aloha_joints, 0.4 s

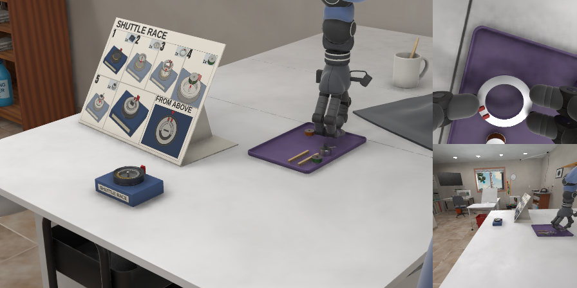R joints 94 60 -119 68 -66 11 -2, 778 -736 27, 0 0 -100, -20 98 0, 47, tips 0 -37 160, 15 33 161, -15 33 161. Torso joints 854. Base. Camera -76 735 685, 60 -71 -38, -77 -64 -1
[1.639, 1.055, -2.084, 1.190, -1.155, 0.190, -0.034, 0.31, 0.000, -0.037, 0.160, 0.015, 0.033, 0.161, -0.015, 0.033, 0.161, 0.854, 0.000, 0.000, 0.000]

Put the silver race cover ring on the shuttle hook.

[1.659, 1.061, -2.078, 1.199, -1.181, 0.188, -0.033, 0.21, 0.000, -0.033, 0.160, 0.015, 0.030, 0.160, -0.015, 0.030, 0.160, 0.854, 0.000, 0.000, 0.000]
